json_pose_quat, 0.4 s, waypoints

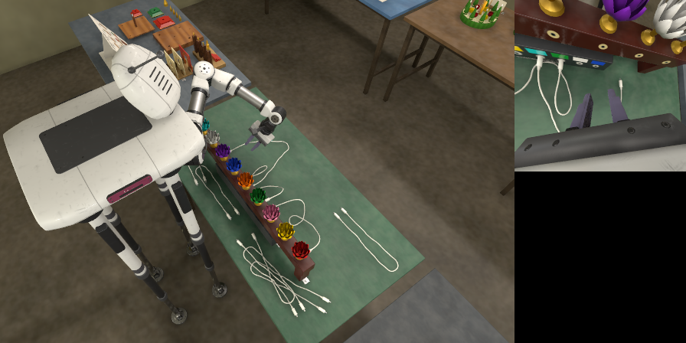R 543 28 951, -49 27 -83, -22 88 41, 29. Base. Camera -20 -858 2248, 32 47 -82, 81 -58 -2
{"arm": {"position": [0.543, 0.028, 0.951], "rotation": [0.230, 0.160, -0.943, -0.180], "gripper": 0.029}, "base": [0.000, 0.000, 0.000]}

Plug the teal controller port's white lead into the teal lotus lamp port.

{"arm": {"position": [0.542, 0.152, 0.866], "rotation": [0.189, -0.009, -0.973, -0.133]}}
